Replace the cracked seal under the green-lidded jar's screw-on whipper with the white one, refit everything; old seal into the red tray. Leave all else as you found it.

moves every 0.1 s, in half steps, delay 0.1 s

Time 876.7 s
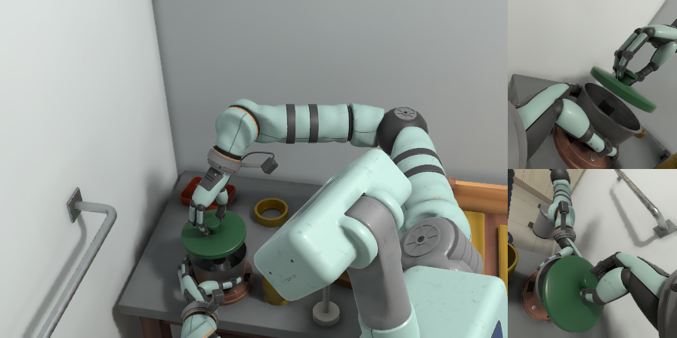C538 R468737507500600501424501435013t513525604i517554606m504548605e556696519 L468756500557517580581500442081t513512602i518400598m503403601e455752378

R511502479
hold
hold
R501498496
hold
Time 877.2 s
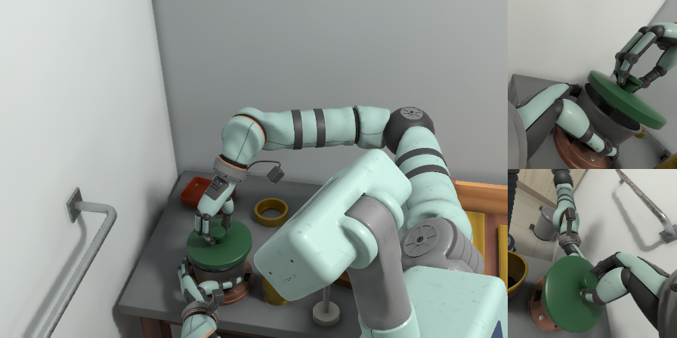C538 R470738503500600500424500435013t513525604i517554606m504548605e559696519 L468756500557517580581500442081t513512602i518400598m503403601e455752378

R500504498497500506500
R500512502495500509500
R502518502
R502520498
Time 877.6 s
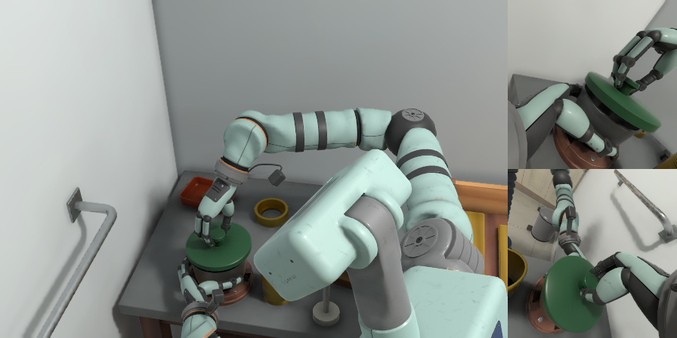C538 R469740504496600498424496435013t513525604i517554606m504548605e560698519 L468756500557517580581500442081t513512602i518400598m503403601e455752378

R501518496
R501514496
R501512496
R503512496500500500500
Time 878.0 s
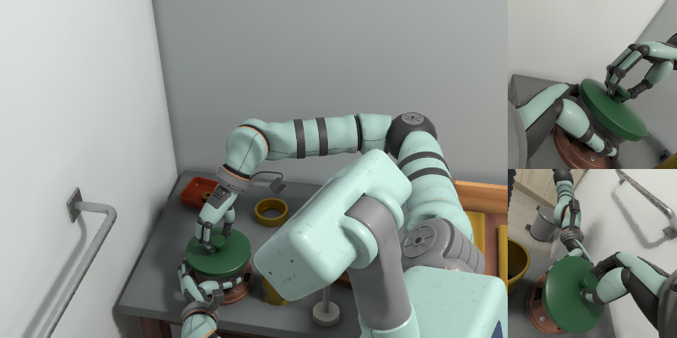C538 R469744504496600498424495435013t513526604i517554606m504548605e560699519 L468756500557517580582500442081t513512602i518401598m503403601e455752378

R503518496
R503520496
R503520496
hold
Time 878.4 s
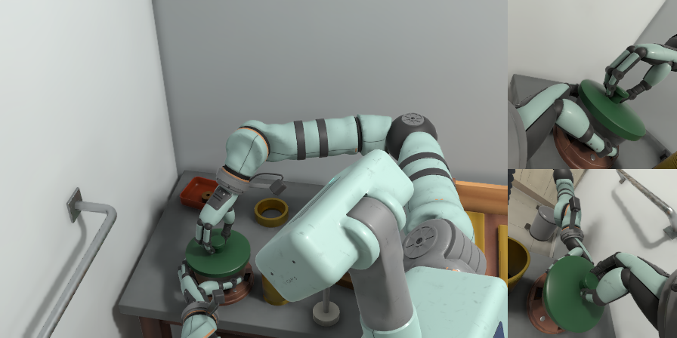C538 R469744504496600498424495435013t513526604i517554606m503548605e560700519 L468756500557517580582500442081t512512602i518400598m503402601e455752378

hold
R503512496t502518494i500487495m500494497 L500498500t501491503i500504502m500504501
R503506496t502519494i500486495 Lt501484504i499509504m500506501
R503500496 L500500500t501478504i499512504m500508501
R503496496 Li499511504
R503494494 L502500498
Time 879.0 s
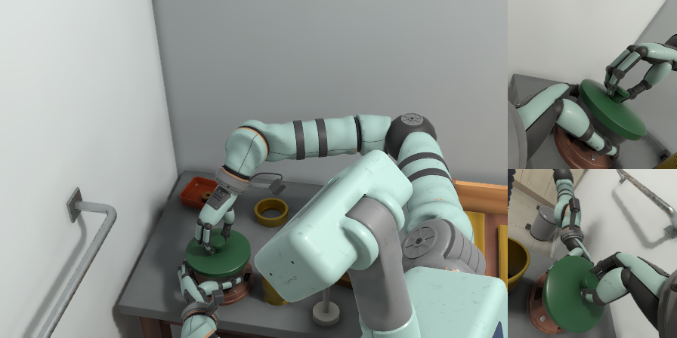C538 R469744504496600498424496435012t512526604i518554605m503547605e560700519 L468757500557517580581500442081t513511602i518402598m503404601e455752378

R503492494
Lm500507502
Lt499478504
hold
hold
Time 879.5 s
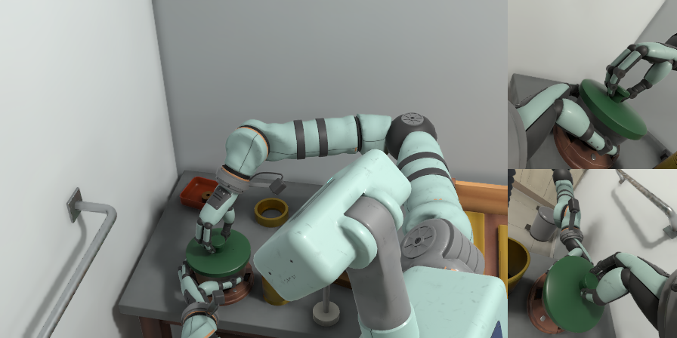C538 R469744504496600498424495435012t512526604i518554605m503547605e560699519 L468757500557517580581500442081t513511603i518402598m504404601e455752378

R503494494t501510497i499493498m501497499 L500498498t500489503i500505502m500504501
R503496494t501500500i500499500m500499500 L500496498t501500500i500501500m500501500
Rt500499500i500501500m500501500 Lt500501499i500499499m500499499
Rt500499500i500501500m500501500 Lt500501499i500498499m500498499
Rt500498500i500502500m500502500 Lt500501499i500498498m500497498
Rt500497500i500502500m500503500 L501496496t500502499i500497498m500497498
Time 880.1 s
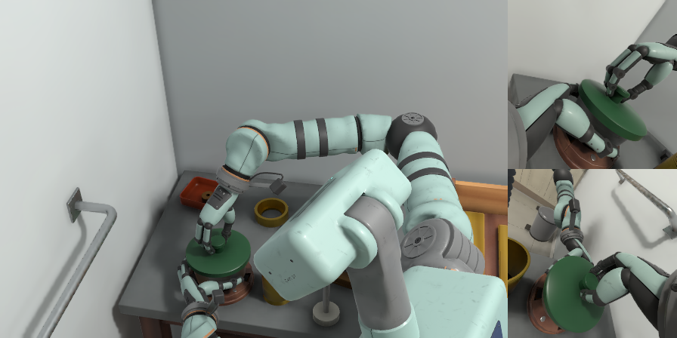C538 R469744504496600498424495435016t512524604i518556606m503549605e560699519 L468757500557517580581500442081t513513601i518400597m504402600e455752378

Rt500490500i500508499m500513499 L492494485t500509495i500495497m500495497
Rt501487501i500511500m500516499 L482492471t499510494i500496498
R501486496t501487500i500508500m501516499 L468486451t498508495i500499500m500497498e459488458
R500472498t501490500i500503500m501507500 L456484434t500504497
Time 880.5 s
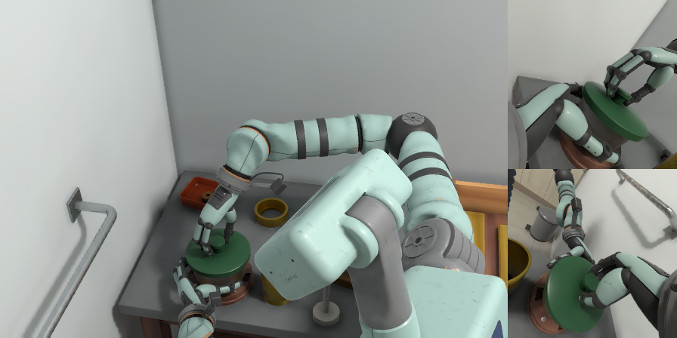C538 R470744503496600498424495435037t512514604i518566605m503563605e560699519 L466756496557517580581500442081t512522597i518396594m504397597e450751372

R500452498t500498500 L449482425
R501436496t500502500m500499501 L451482429
R503426496 L463484445
R502430498 L477488463
